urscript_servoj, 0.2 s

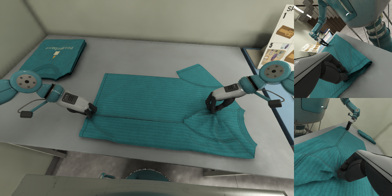R joints 62 64 -64 99 108 -67 -54, 427 -267 32, -18 2 -98, 17 99 -1, 0, tips 14 41 125, 21 47 124, 4 52 126. L joints 43 74 -51 116 107 -58 -70, 375 256 30, 6 -7 -100, 7 100 -7, 0, tips 13 -43 124, 21 -49 125, 2 -47 124. Torso joints 252. Base. Head 3 56. Camera 162 4 494, 56 3 -83, 5 -100 0
servoj([1.0747, 1.1214, -1.1203, 1.7337, 1.8923, -1.1755, -0.9411]) # right
rq_move(255) # right
set_thumb([0.014, 0.041, 0.125]) # right
set_index([0.021, 0.047, 0.124]) # right
set_middle([0.004, 0.052, 0.126]) # right
servoj([0.7463, 1.2857, -0.8895, 2.0277, 1.8608, -1.0115, -1.2158]) # left
rq_move(255) # left
set_thumb([0.013, -0.043, 0.124]) # left
set_index([0.021, -0.049, 0.125]) # left
set_middle([0.002, -0.047, 0.124]) # left
set_torso([0.252])
set_base([0.000, 0.000, 0.0000])
set_head([0.0547, 0.9778])

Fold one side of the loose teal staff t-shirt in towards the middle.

rq_move(178) # right
set_thumb([0.015, 0.021, 0.125]) # right
set_index([0.022, 0.071, 0.126]) # right
set_middle([0.004, 0.071, 0.125]) # right
servoj([0.7463, 1.2858, -0.8895, 2.0272, 1.8617, -1.0119, -1.2165]) # left
rq_move(186) # left
set_thumb([0.015, -0.022, 0.125]) # left
set_index([0.021, -0.069, 0.126]) # left
set_middle([0.002, -0.068, 0.125]) # left
set_base([0.000, 0.000, 0.0005])
set_head([0.0574, 0.9768])
